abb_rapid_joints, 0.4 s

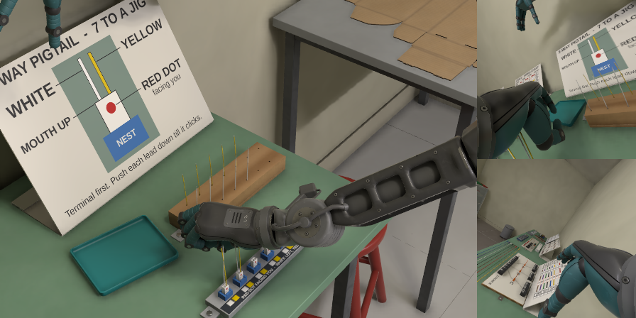R joints 8 7 -26 129 -8 -75 19, 517 -79 404, 40 7 -91, 90 15 41, 96, tips 15 -12 123, 21 106 124, 4 106 125, -13 107 122. L joints -2 43 -49 90 -21 15 55, 369 114 61, 22 -48 -85, -62 60 -50, 6, tips 18 -32 106, 18 -62 108, 6 -44 74, -10 -40 66. Torso joints 544. Base. Camera 830 818 941, -47 -61 -64, -79 62 -1
T_ROB_R: MoveAbsJ [8.4,7.4,-26.0,129.4,-8.1,-75.2,18.8], vmax, fine, tool0;
T_ROB_R: g_MoveTo 96.0;
T_ROB_R: Set_thumb [14.9,-12.1,123.1];
T_ROB_R: Set_index [21.1,105.7,124.2];
T_ROB_R: Set_middle [3.9,106.3,125.3];
T_ROB_R: Set_ring [-12.5,106.7,121.6];
T_ROB_L: MoveAbsJ [-2.4,43.1,-48.8,90.2,-20.7,15.3,54.7], vmax, fine, tool0;
T_ROB_L: g_MoveTo 5.9;
T_ROB_L: Set_thumb [17.8,-32.1,106.2];
T_ROB_L: Set_index [18.1,-62.4,107.8];
T_ROB_L: Set_middle [6.2,-43.6,74.0];
T_ROB_L: Set_ring [-10.0,-40.3,65.5];
Set_torso [543.6];
Set_base [0.0,0.0,0.0];

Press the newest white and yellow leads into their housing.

T_ROB_R: MoveAbsJ [8.4,7.5,-25.9,129.5,-8.1,-75.2,18.8], vmax, fine, tool0;
T_ROB_R: Set_thumb [14.9,-12.0,123.1];
T_ROB_L: MoveAbsJ [0.2,46.5,-53.0,95.2,-20.5,10.2,58.7], vmax, fine, tool0;
T_ROB_L: g_MoveTo 6.1;
T_ROB_L: Set_thumb [17.9,-32.1,106.2];
T_ROB_L: Set_index [17.4,-62.5,107.7];
T_ROB_L: Set_middle [6.2,-43.7,74.2];
T_ROB_L: Set_ring [-10.0,-40.6,65.4];
